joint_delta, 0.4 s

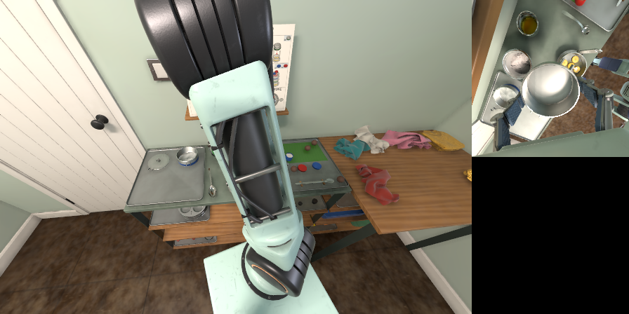R joints -36 21 -46 107 17 59 44, 474 -12 226, 0 0 -100, -87 -49 0, 114. Torso joints 354. Base. Head -20 48. Camera -6 108 689, 63 -23 -74, -34 -94 0

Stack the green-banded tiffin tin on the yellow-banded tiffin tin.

R558494470492493519409490
